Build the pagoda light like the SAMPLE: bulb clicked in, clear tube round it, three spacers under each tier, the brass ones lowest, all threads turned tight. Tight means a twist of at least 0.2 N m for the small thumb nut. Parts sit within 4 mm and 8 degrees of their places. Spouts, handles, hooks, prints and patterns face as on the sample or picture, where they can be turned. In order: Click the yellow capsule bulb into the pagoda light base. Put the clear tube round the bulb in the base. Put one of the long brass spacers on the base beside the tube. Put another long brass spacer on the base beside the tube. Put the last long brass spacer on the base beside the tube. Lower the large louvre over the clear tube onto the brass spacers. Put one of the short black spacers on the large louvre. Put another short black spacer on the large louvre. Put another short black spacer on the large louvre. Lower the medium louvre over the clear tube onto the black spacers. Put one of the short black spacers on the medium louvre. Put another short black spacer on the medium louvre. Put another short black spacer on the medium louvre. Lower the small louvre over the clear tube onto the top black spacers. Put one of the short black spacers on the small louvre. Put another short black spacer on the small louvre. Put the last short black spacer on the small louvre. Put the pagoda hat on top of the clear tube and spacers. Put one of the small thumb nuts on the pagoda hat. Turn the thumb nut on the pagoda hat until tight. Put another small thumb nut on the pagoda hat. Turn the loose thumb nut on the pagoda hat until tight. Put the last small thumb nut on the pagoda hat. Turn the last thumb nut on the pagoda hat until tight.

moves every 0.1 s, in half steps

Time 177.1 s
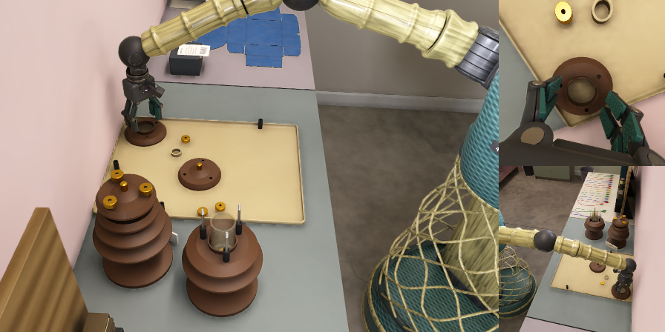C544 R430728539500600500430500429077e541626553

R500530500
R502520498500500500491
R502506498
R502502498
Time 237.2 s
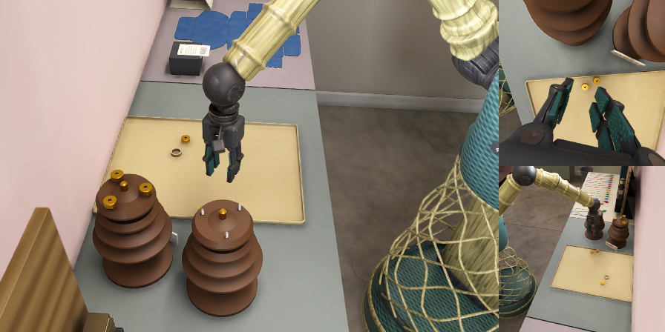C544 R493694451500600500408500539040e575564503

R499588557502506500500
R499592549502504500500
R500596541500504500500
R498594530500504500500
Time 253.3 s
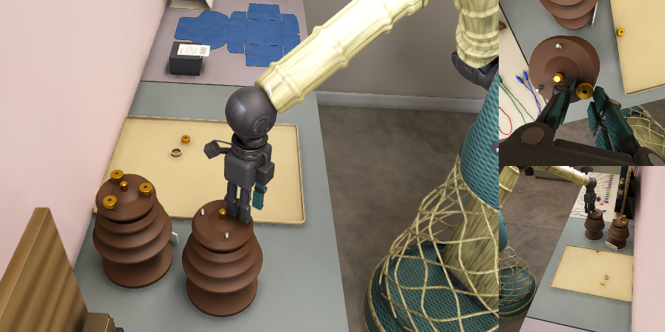C544 R506676408500600500555500583033e600565460

R506498511500404500500e461482566
R503498517500386500500
R499498516500384500500
R498500512500382500500
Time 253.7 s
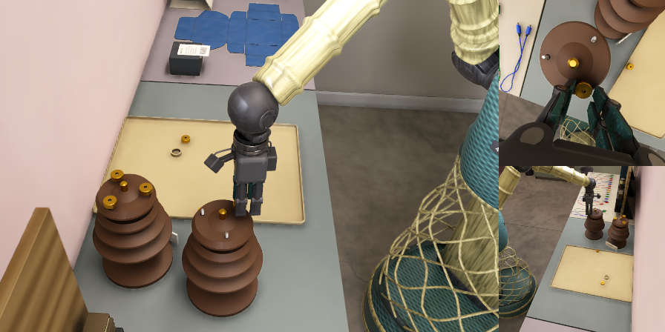C544 R506676411499600500479500598033e591562475

R496500511500382500500
R492500511500382500500
R488500510500382498500
R487500506500382498500
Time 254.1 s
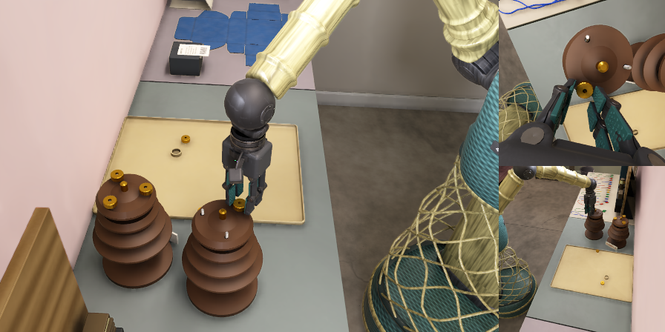C544 R505676413500600500410500544033e579565490

R487500502500382500500
R486498497500382500500
R487500495500382500500
R489500494500384500500e451544544
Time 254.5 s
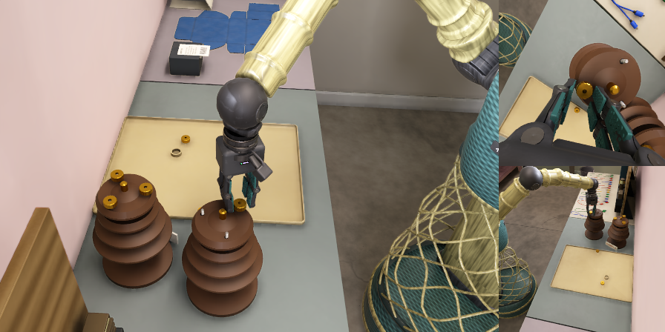C544 R501676413500600500409500458033e568572501

R491500492500390500488
R495500495498434500500
R500500498498488500500
R506500503500546500500
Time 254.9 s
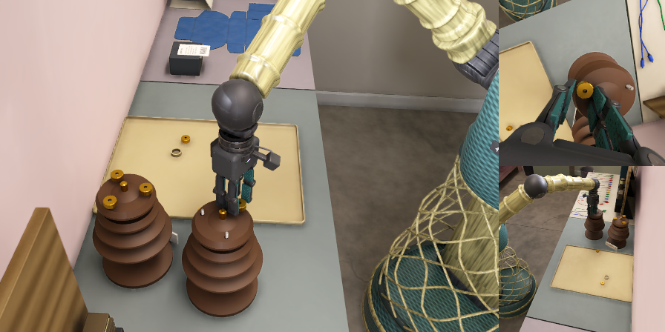C544 R500676412500600500440500420033e562578506

R511500506502588500500
R513498505500610500500
R516498503500618500500
R516498501502618500500e550464452
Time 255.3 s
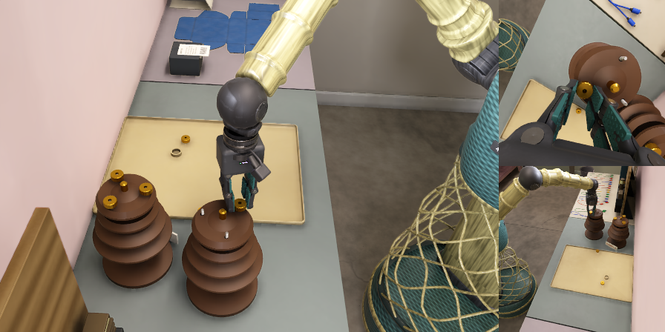C544 R502676413500600499404500473026e571570499

R515498497502618500494
R515498495500618500500
R514498492500618500500
R510500490500618500500
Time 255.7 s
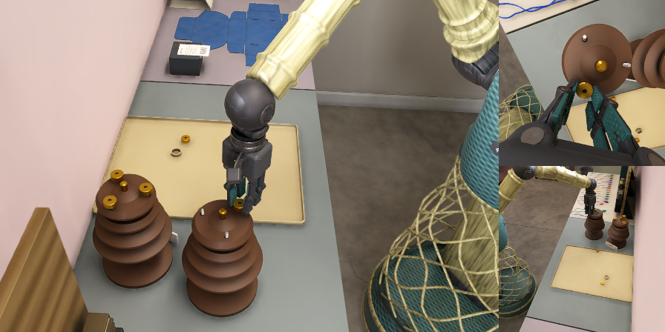C544 R505676412500600500426500567026e583563486

R508500487500618500500
R505500487500618500500
R501500486500618500500
R499500486500618500500
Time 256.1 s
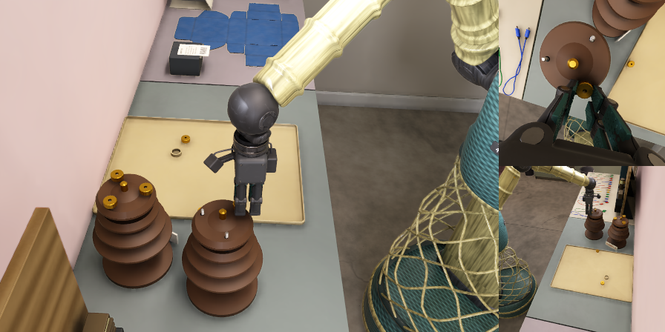C544 R507676410500600500506500600026e594562470

R494500487500616500510
R496500491500576502507
R498500498502518502500
R503500507500458500500
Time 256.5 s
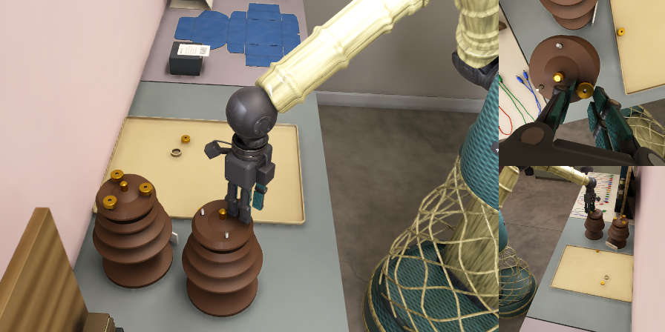C544 R506676408500600500556500583033e600565460

R506500513500410500500
R503498517500386500500e453484577
R501498514500382500500e448490582
R497498514500382500500
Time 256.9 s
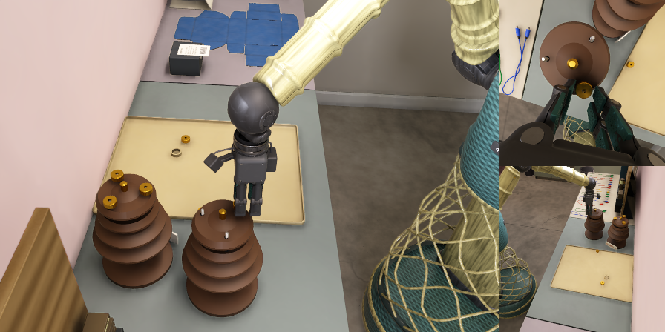C544 R506676411500600500483500598033e591562474

R494500511500382500500
R492500511500382500500
R490500508500384500500
R489500506500382500500
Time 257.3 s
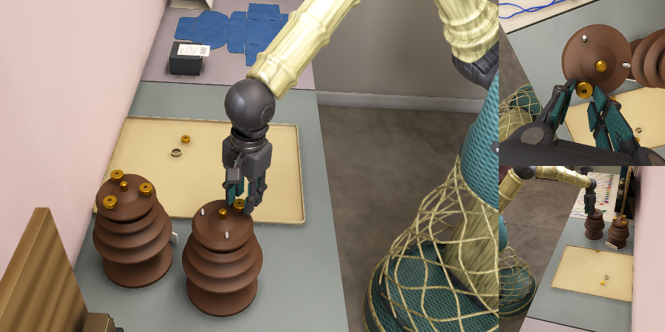C544 R505676413499600500413499549033e580564490

R487500504500380498500
R486500499500382500500
R486500497500382500500
R489498494500384500500
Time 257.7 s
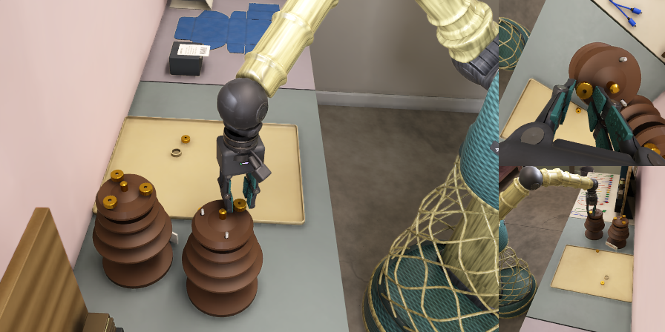C544 R502676413500600500408500462033e568572501

R489500492500388500488e455544536
R493500493500422500500e469534525
R498500498500476500500
R506500503500534500500
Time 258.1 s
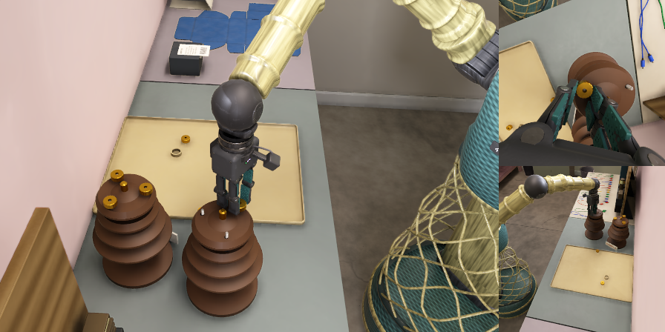C544 R500676412500600500441500419026e562578506

R511500506500582500500
R513500507500608500494
R515500505500618500500
R516500501502620500500
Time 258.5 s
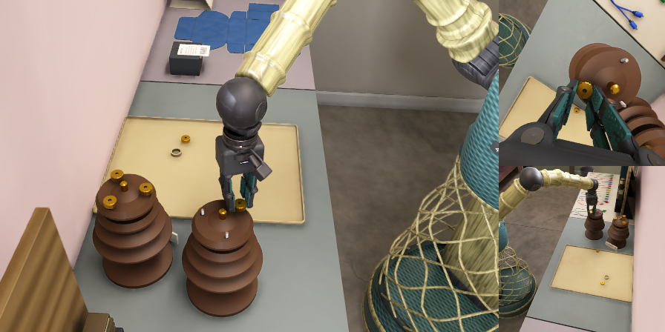C544 R502676413500600499402500479025e570570500

R517500497502618500500e551464446
R515500495502618500500
R514500492500618500500
R510500490500618500500
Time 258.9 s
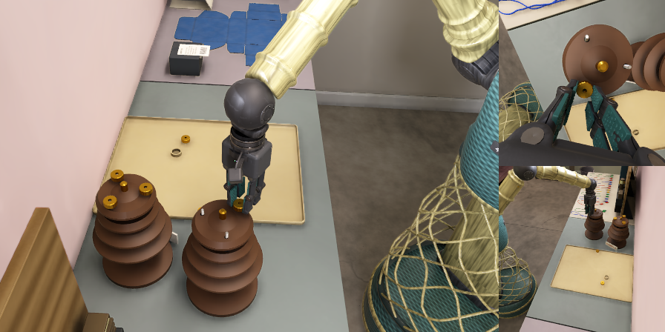C544 R505676413500600500423500564025e582563487

R508500487500618500500
R505500487500618500500
R501500484502618500500
R499500486502618500500
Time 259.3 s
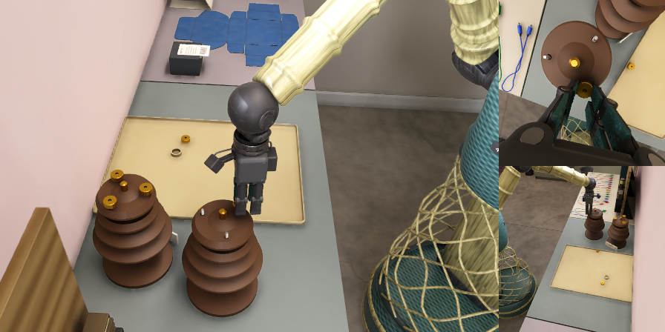C544 R507676410500600500501500600025e593562471

R494500487500618500500
R494500491500590502500
R497500495502544502500
hold
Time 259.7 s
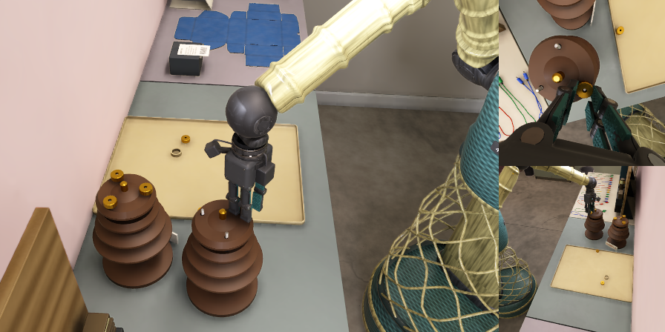C544 R506676408500600500561500580025e600565459

R500500502500500500500
hold
R500500502500494500510
R500500502500486500508
